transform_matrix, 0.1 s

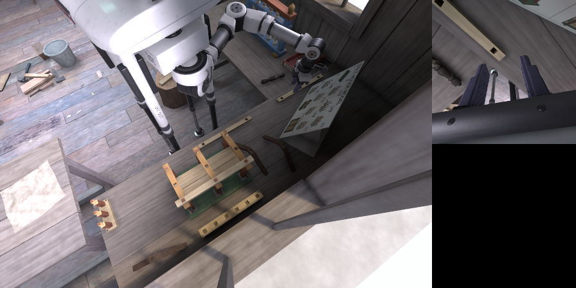R 441 463 146, -6 -4 -100, 75 -66 -2, 44. Base. Camera 733 -271 956, -36 25 -90, 66 75 -6
matrix: 0.653 0.755 -0.060 0.441 0.754 -0.656 -0.043 0.463 -0.072 -0.017 -0.997 0.146; gripper: 0.044
base: 0.000 0.000 0.000

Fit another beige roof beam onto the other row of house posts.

matrix: 0.475 0.879 -0.030 0.434 0.879 -0.476 -0.026 0.517 -0.037 -0.014 -0.999 0.136
